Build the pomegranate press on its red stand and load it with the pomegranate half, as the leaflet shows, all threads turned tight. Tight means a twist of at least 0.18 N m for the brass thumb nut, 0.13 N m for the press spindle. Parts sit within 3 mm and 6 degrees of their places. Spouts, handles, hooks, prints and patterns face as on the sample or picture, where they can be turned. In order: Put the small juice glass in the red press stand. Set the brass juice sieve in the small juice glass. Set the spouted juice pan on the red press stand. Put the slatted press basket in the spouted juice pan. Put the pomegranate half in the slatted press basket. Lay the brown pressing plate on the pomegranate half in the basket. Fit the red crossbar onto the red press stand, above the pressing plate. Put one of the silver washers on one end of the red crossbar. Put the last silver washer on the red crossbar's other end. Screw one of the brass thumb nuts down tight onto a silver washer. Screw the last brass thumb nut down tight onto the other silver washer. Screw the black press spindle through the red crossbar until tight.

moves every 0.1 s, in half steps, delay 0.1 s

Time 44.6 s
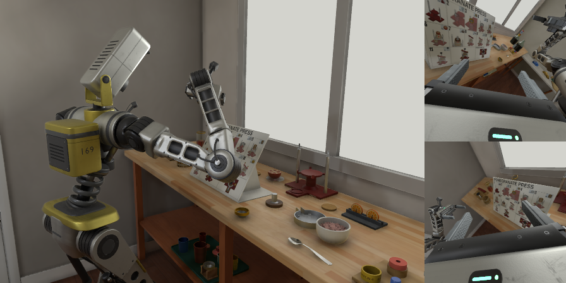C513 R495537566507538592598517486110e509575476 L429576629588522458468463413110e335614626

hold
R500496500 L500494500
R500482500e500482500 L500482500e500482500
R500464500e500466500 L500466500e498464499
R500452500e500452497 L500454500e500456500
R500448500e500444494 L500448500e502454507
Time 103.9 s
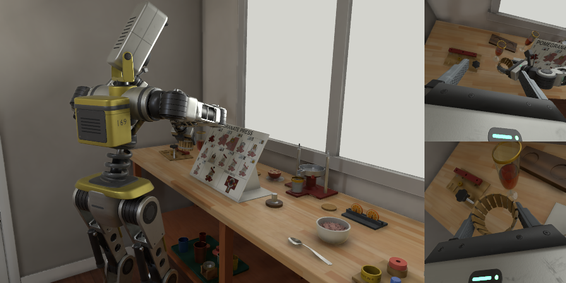C513 R466606695517568571594511467081e504558603 L426550697568564535546500411110e342566658

R531408446493536512500
R537410445494532510500
R541412446495526511500
R549418446496520510500
R557424444497514508500
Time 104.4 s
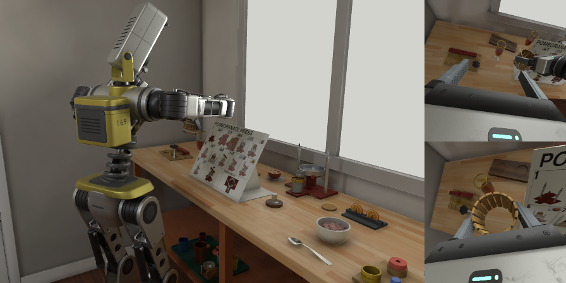C513 R475580680529575560577519439081e513547600 L426550697568564535546500411110e342566658

R567432443497508505500
R574442443498506503500
R580452441
R584458442497502501500
R588466442
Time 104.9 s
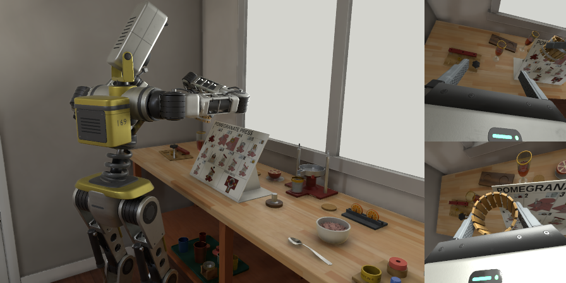C513 R494563664530577556571521433081e527541585 L426550697568564535546500411110e342566658

R590474443497500501500
R592482444e539494409
R592488444498498499500e534498405
R594494445e526502403
R595500447498496499500
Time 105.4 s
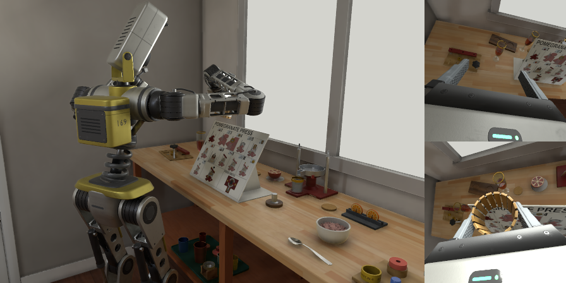C513 R519556649530578555571520433081e538539561 L426550697568564535546500411110e342566658

R597504448
R596508449501498498500
R596516452502498497500
R596522452502498497500
R595528454502498497500
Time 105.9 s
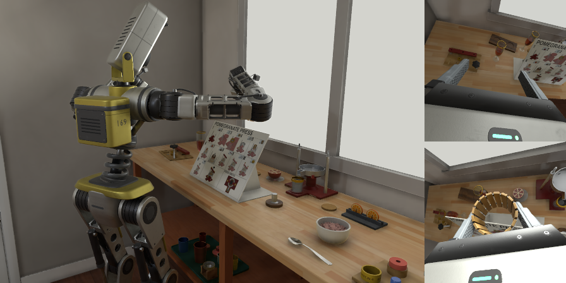C513 R545558634530577556574519435081e541541537 L426550697568564535546500411110e342566658

R594534455
R592540456502500494500
R589546459501502491500
R588554461501504491500
R586560465501504491500
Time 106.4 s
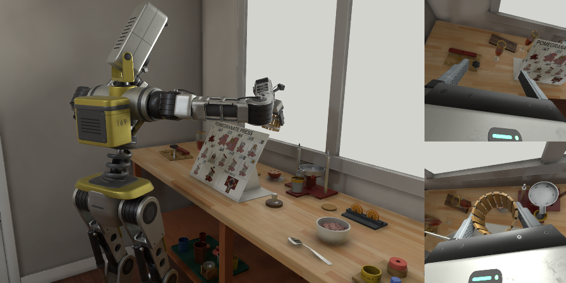C513 R571568622533575557575517436081e538542521 L426550697568564535546500411110e342566658

R583564465500506488500
R580570467500508486500
R576574470501510484500
R572578472501510484500
R564576477501510484500
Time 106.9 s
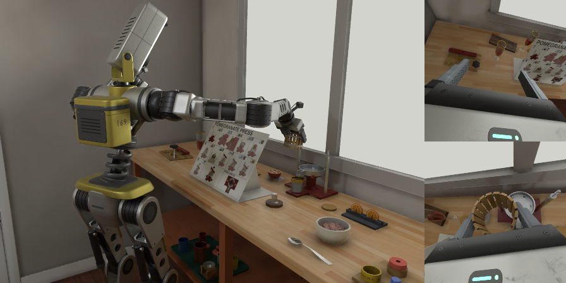C513 R594587613545570555572508431081e537544518 L426550697568564535546500411110e342566658

R555568480500510486500
R539552487499508490500
R526534493500506493500
R512516496 L500500500
hold
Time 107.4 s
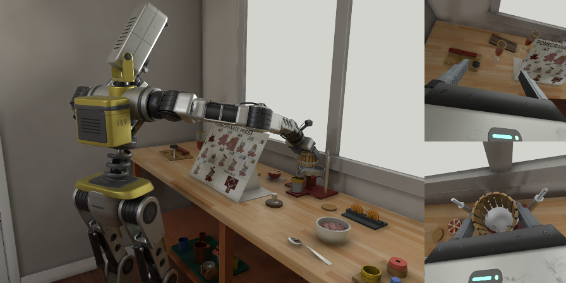C513 R608603608556565551567500426081e538548522 L426550697568564535546500411110e342566658

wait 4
R500500500
hold
hold
R511506509e505500518
R521512516
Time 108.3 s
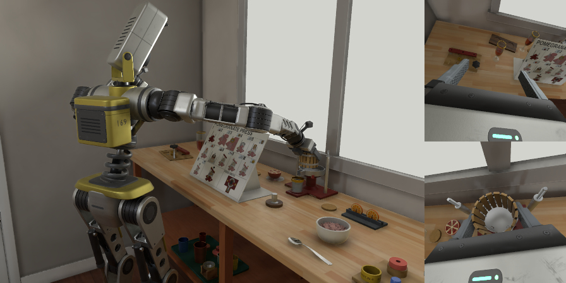C513 R608604608557564551567500426081e538549522 L427550697568564535546500411110e342566659

R524516518
R520520513
R512520507
R503522502
R500520500
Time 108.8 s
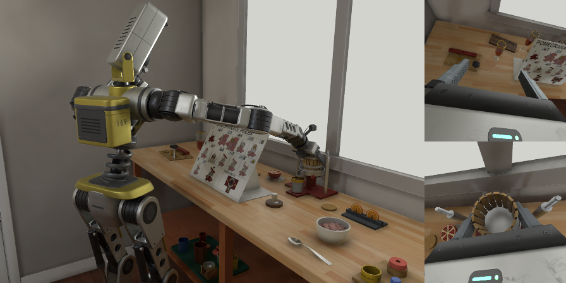C513 R613608611557565551567500426081e539551529 L427550697568564535546500411110e342566658

R500518500
R500510500
hold
hold
R501500498500500500515
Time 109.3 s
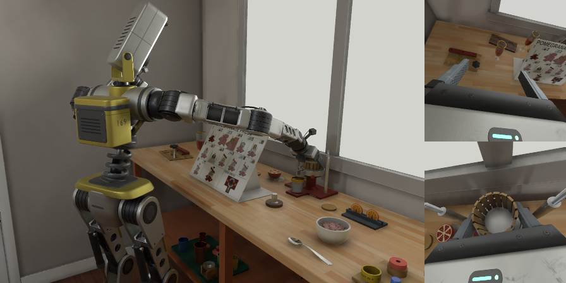C513 R613612611557564551567500426081e539553530 L426550697568564535546500411110e342566658

hold
hold
hold
R495490497
R489472491
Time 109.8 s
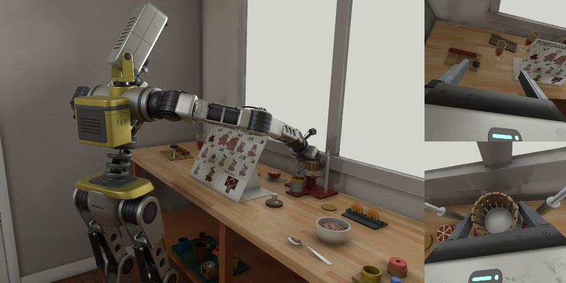C513 R613612611557564551567500426096e539553530 L426550697568564535546500411110e342566658

R484454488
R479444484
R479432492500498500500
R481418507500496500500
R483408523500496500500
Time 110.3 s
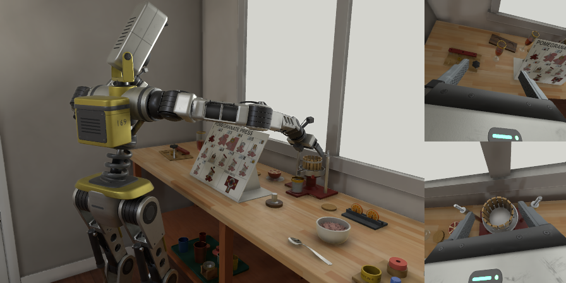C513 R608597608557564552568500426096e538547522 L426550697568564535546500411110e342566658

R482402532500494500500
R482400532500494500500
R482400532502494501500
R481412538500494500500
R478436545500496500500
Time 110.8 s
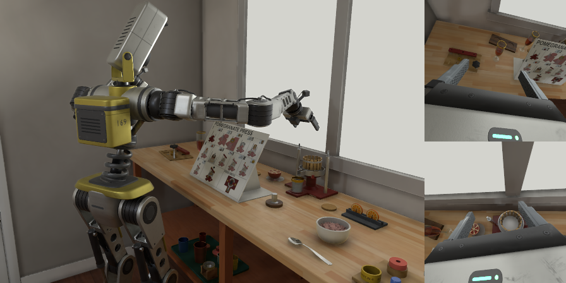C513 R603570617554564555571500430096e539543523 L426550697568564535546500411110e342566658

R477464547500496500493
R480486539
R487496525
R495500511e501494503
hold
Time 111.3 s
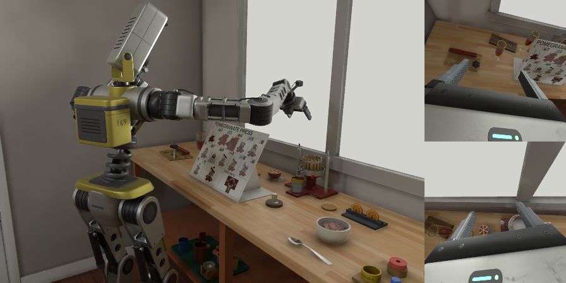C513 R598563626552564556573500432089e540543531 L426550697568564535546500411110e342566658

hold
hold
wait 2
B499500502
B499500508
B500500516
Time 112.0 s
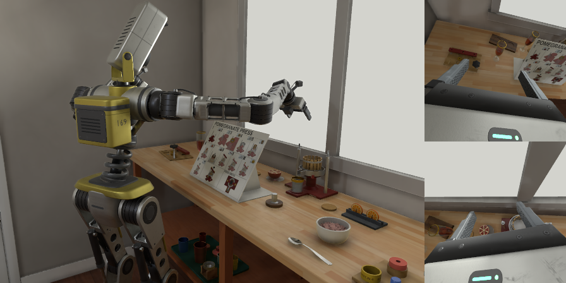C513 R598563627552564556573500432089e540542532 L426550697568564535546500411110e342566658

B501500525
R498500503500498500500 L499500502 B500500533
R498500503 L497500500 B500500541
B500500548
R499500502 B500500555
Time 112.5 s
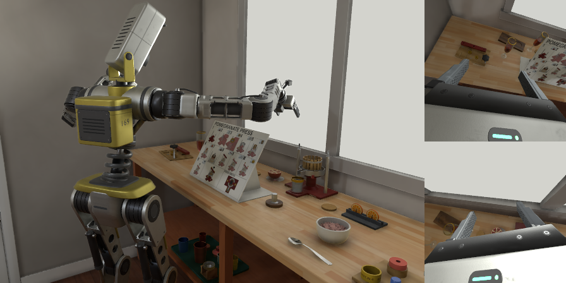C513 R588563649544564563582500442089e542543545 L408550698563564543557500418110e331566650

B500500561
B500500566
B500500571
R498500501 L497500500 B500500575
B500500577
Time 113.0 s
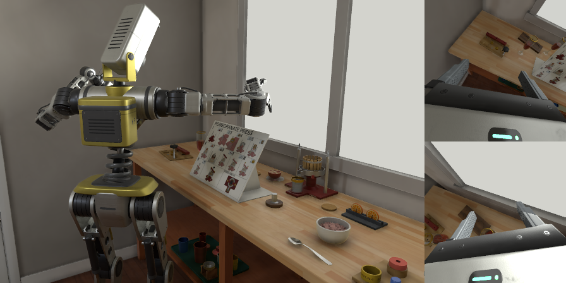C513 R559563691527564572593500464089e541543577 L373550692550564558576500435110e311566628

B500500579
B500500580
B500500581
B500500580
B500500578
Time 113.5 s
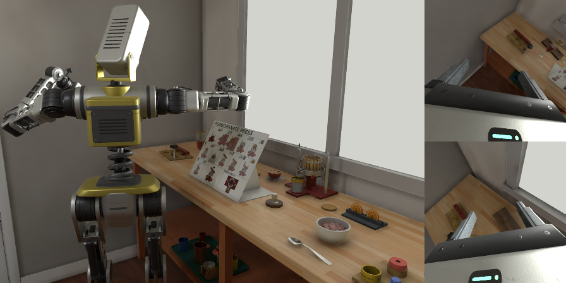C513 R511563730504564577600500495089e529543616 L333550674530564570592500461110e294566594

B500500575
B500500572
B500500567
B500500562
L502500502 B500500556
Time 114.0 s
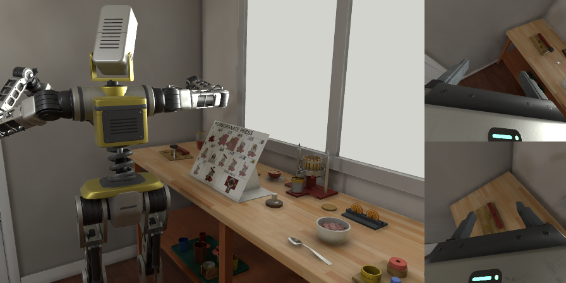C513 R460563750483564575598500522089e507543646 L304550648510564576599500487110e288566559

R502500500 B500500550
B500500543
R502500500 B500500535
B500500527
R502500500 B500500519
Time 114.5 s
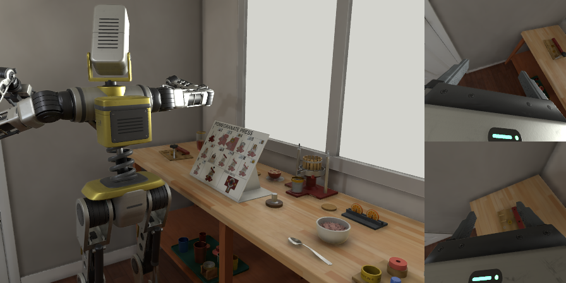C513 R426563756471564571592500538089e489543662 L290550629497564577600500504110e290566537

R502500500 L502500502 B500500510
R504500499 B497500503
B489500500
B476500499
B462500500
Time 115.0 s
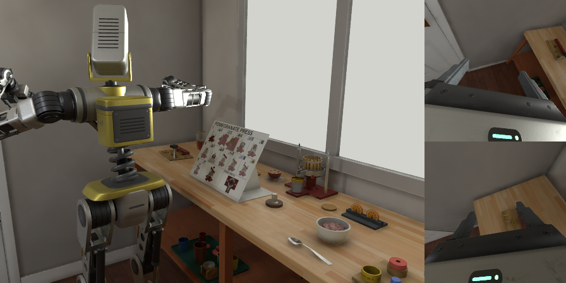C513 R423563754469564570591500541089e487543663 L290551624495564576600499507110e292566531

B451500500
B444500500
B440500500
B439500500
B442500500
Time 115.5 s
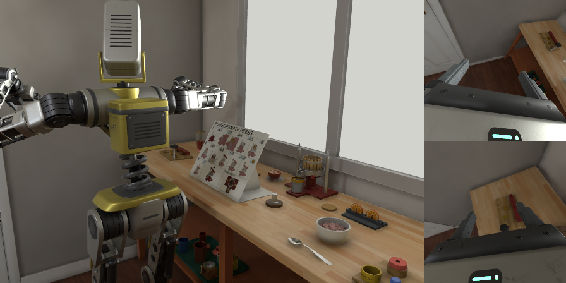C513 R442563731469564570591500541089e504543642 L309550601495564576600500507110e308566511

B448500500
B456500500
B467500500
B480500500
B493500498
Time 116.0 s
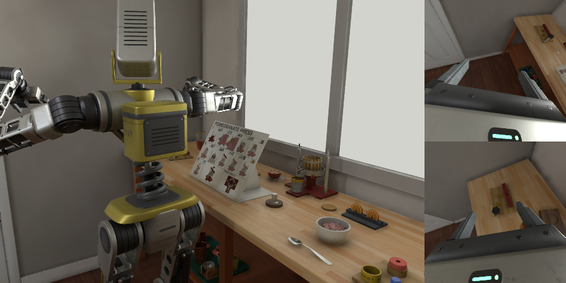C513 R458562711469564570591500541089e521543621 L324550581495564577600500507110e325566490

B500500492
B502500481
R504500501 L502500502 B501500468
B499500455
B499500445
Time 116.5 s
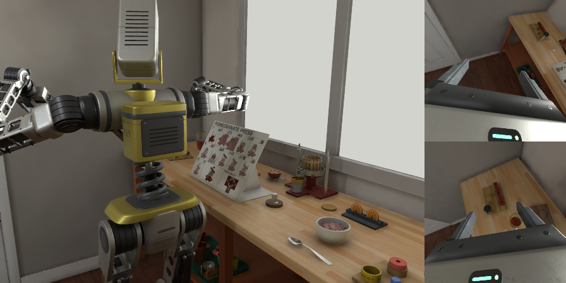C513 R473563710474564572594500534089e528543616 L330550590501564577600500500110e325566495

R502500500500502500500 L502500500 B499500437
R502500500 L502500502 B500500431
L502500502500502502500 B500500427
B500500426
B500500427
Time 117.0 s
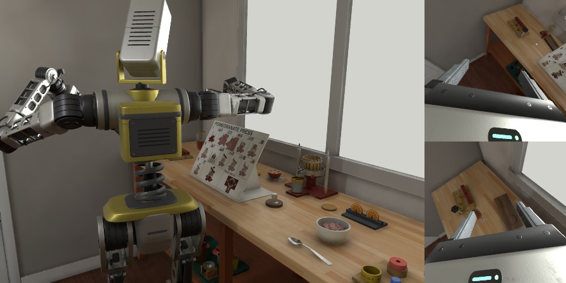C513 R523563697494564577600500508089e551542592 L354550618520564574596500473110e325566526

B500500430
R500500500 B500500435
B500500443
B500500452
R498500501 L497500499 B500500463
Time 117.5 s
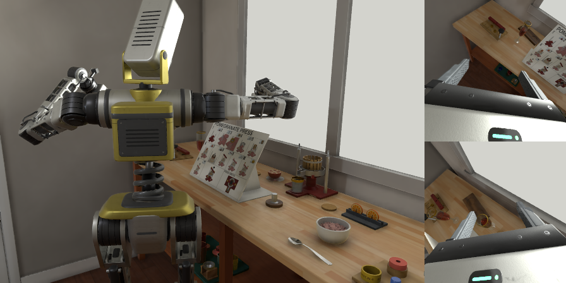C513 R566563672513564576599500483089e568542563 L383550638538565566587501450110e333566557

R496500502 B500500475
L497500499 B500500489
R496500502 L496500497
R496500502500498500500
hold
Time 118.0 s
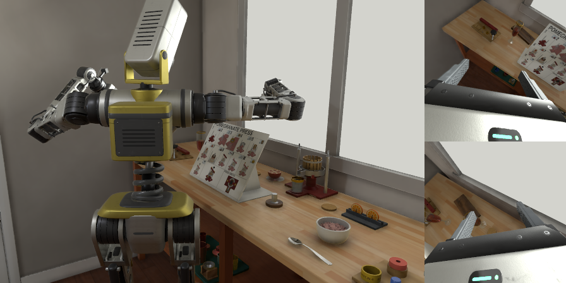C513 R575563665518564575597500477089e572543553 L391550641542564564584500445110e336566566

hold
hold
hold
R505518509497500506500
R509540520493498513500
R513566529490492515500
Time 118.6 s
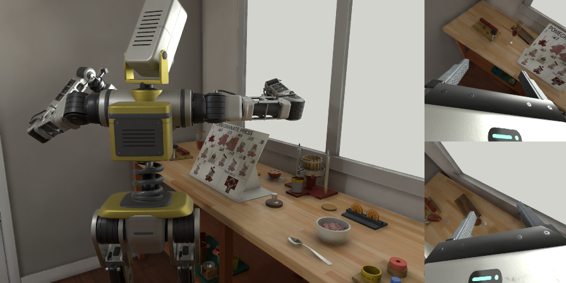C513 R576564666516565574597502478089e571543554 L391550641542564564584500445110e336566565

R516586530490486515500
R515598519492480511500
R512600505498476505500
R506596486506480506500
R497592470511484508500
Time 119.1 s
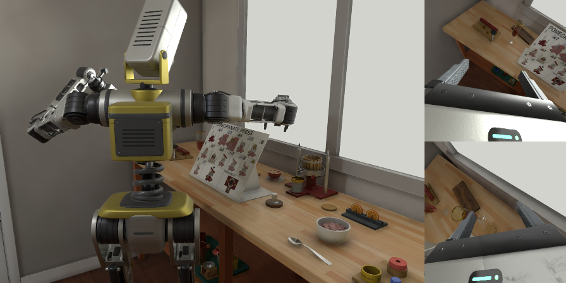C513 R579588671497571570599512492089e567550562 L391550641542564564584500445110e336566565

R492586455514488509500
R485580442514492506500
R485576438511492499500
R489576436506488490500
R494576442504486482500
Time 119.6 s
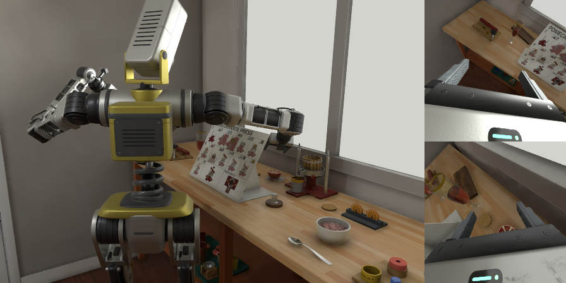C513 R577611658486563577599516505089e572556548 L391550641542564564583500445110e336566565

R499568451500486479500
R501552463498488483500
R501534477498490488500
R501518488499494494500
hold
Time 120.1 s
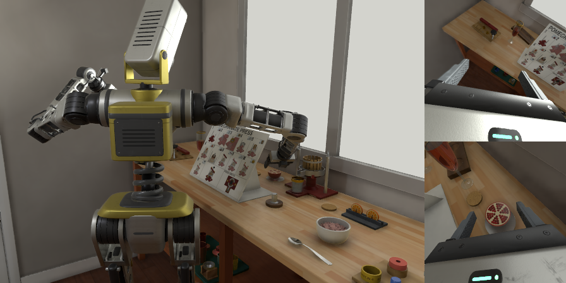C513 R576627646487564576599501516089e573558542 L391550641542564564584500445110e336566565

hold
hold
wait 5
R498500501
hold
hold
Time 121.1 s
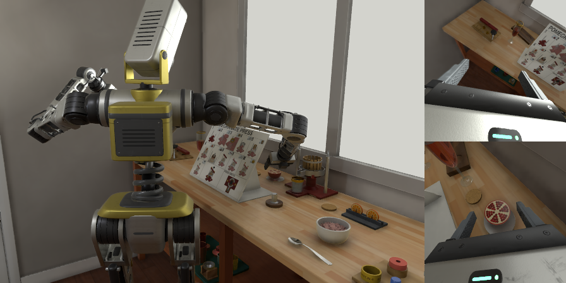C513 R576628646487564575599500517089e573559542 L391550641542564564584500445110e336566565

hold
R499514507
R499526514
R499528514
R499524512
R499514507
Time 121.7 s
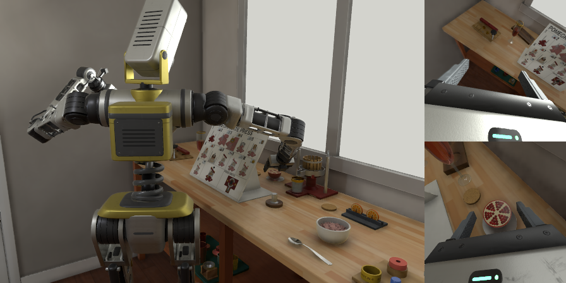C513 R576632649487564575599500517089e571563544 L391550641542564564584500445110e336566565

hold
hold
hold
R500500500499500498469
hold
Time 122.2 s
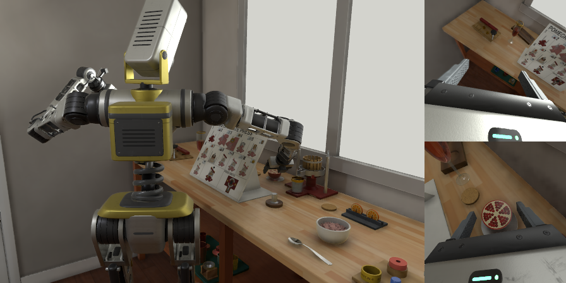C513 R576634649487564575599500517084e570565545 L391550641542564564584500445110e336566565

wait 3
R502500499500500500497
hold
R500500500
hold
R500496500
R500478500
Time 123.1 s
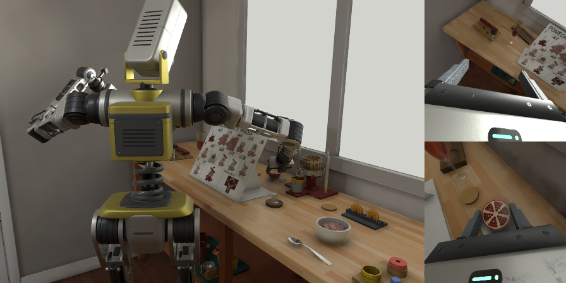C513 R576634649487565575599500517061e570565546 L391550641542564564584500445110e336566565

R502454499502502499500
R509432491502508499500
R517418484501516502500
R524410481501520502500
R524410478501524502500
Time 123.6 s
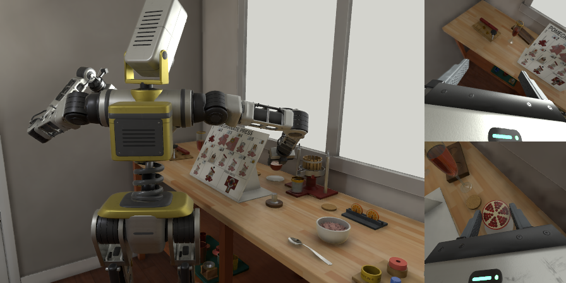C513 R578620648492564576599499511061e574553541 L391550641542564564584500445110e336566565

R528408476501526502500
R530402475499528503500
R532398474500528500500
R532396474500528500500
R532396474501528502500
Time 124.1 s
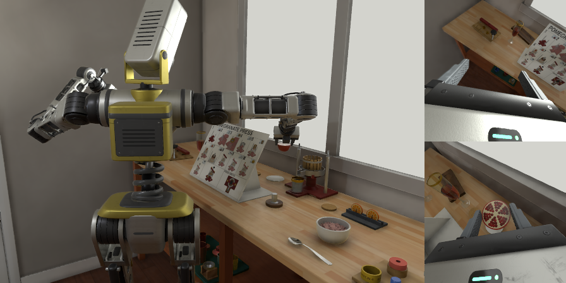C513 R586594641511564576599500486061e577538530 L391550641542564564584500445110e336566565

R532398474501528502500
R534402471500530500500e498488476
R537406467500530500500
R547434457501526502500
R558472447501524502500
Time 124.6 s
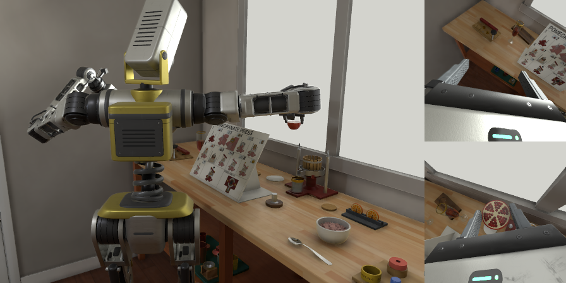C513 R595566633531564570591500459061e576532522 L391550641542564564584500445110e336566566

R555494450500520500500
R539502463499514498500
R521502480
R505500493500502500500
hold
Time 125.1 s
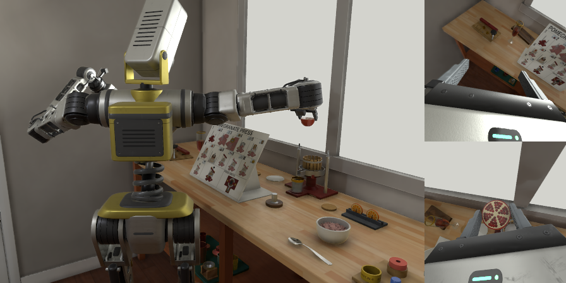C513 R607563622542564564584500445061e575528515 L391550641542564564584500445110e336566566

hold
hold
R500500500 B494500500
B481500501
R501498497502500499500 B466500501
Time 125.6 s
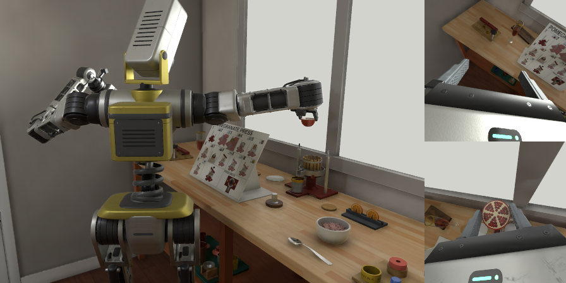C513 R607563620542565564584500445061e575528514 L391551640542565564584500445110e336566565

B454500501
B447500501
B447500502
R499498498 B454500502
B466500501
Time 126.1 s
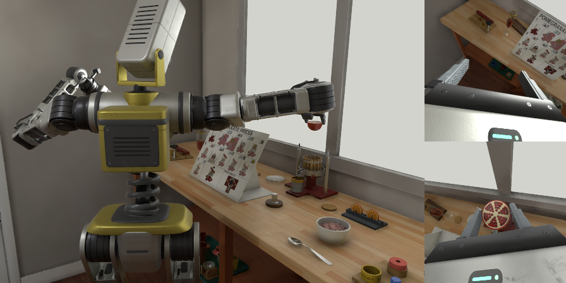C513 R608563594542564565584500446061e576528490 L391550612541564564584501446110e337566540

B482500500
hold
hold
hold
hold
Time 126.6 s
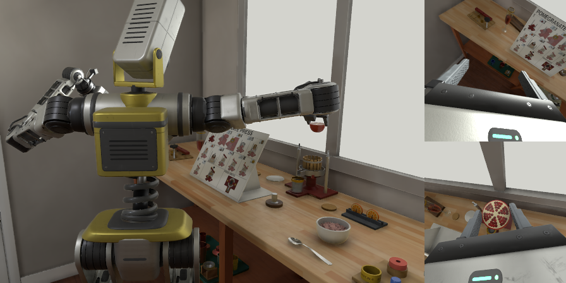C513 R608563588541564565584500446061e576527480 L391551606541564564584500446110e337566530

hold
hold
hold
R500514509
R500530518
R502552530
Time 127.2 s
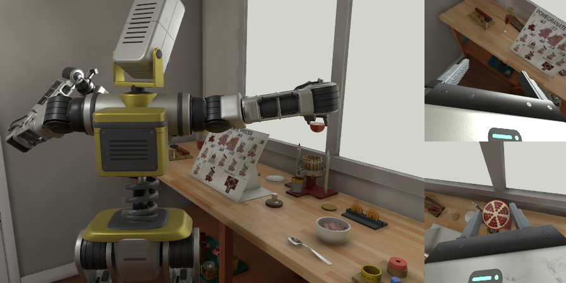C513 R608564589542564565584501446061e576528481 L391550606541564564584500446110e337566530

R503566539
R504574546
R502576546
R501568540
R502556533
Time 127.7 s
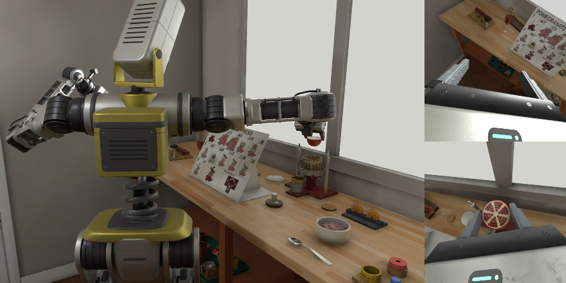C513 R608582600541564565584500446061e578536493 L391550606541564564584500446110e337566530

R501540524
R499526516
R499512507499500498500
hold
hold
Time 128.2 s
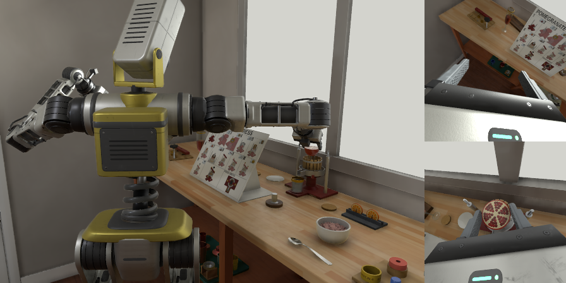C513 R609593606542564565584500446061e578542500 L391550606541564564584500446110e337566530

hold
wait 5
R503498501
hold
hold
hold
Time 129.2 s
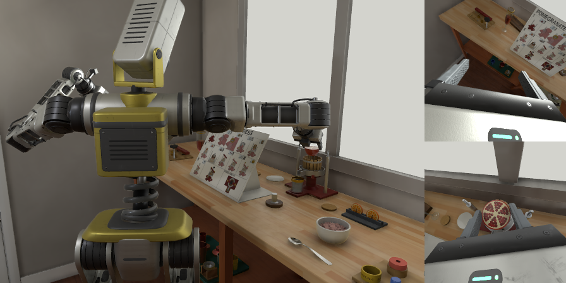C513 R609593606542564564584500446061e578542500 L391550606541564564584500446110e337566530

R506506512
R512516523
R513522525499500503500
R511522517
R506522508
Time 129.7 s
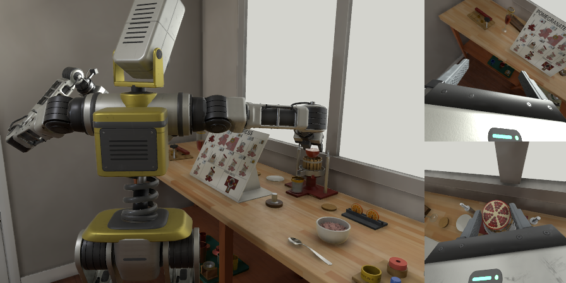C513 R611596610541565564584500446061e577545505 L391550606541564564584500446110e337566530

R501524502
R500522500
R500518500
R500510500
R499504498
